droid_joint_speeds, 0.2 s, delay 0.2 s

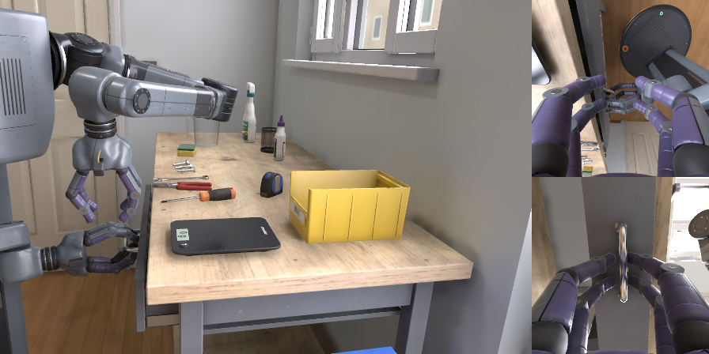R joints -5 26 -90 110 70 34 -75, 186 272 794, 53 85 5, -3 -4 100, 13, tips 22 -16 176, 22 16 176, -22 21 178, -22 -16 176. L joints 63 57 -74 139 -97 106 -55, 277 132 951, -15 15 -98, -70 -71 0, 46, tips 22 33 176, 22 -33 176, -22 -32 176, -22 32 176. Torso joints 644. Camera 1008 -432 1284, -49 83 -27, 85 53 5

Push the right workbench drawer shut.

[0.08, -0.22, 0.09, -0.20, 0.03, -0.08, 0.06, 0.91, 0.000, 0.000, 0.000, 0.000, 0.000, 0.000, 0.000, -0.044, -0.012, 0.000, 0.000, 0.000, 0.00, -0.02, 0.00, 0.00, 0.00, 0.01, 0.02, 0.70, 0.000, 0.000, 0.000, 0.000, 0.000, 0.000, 0.000, 0.000, 0.000, 0.000, 0.000, 0.000, 0.000]
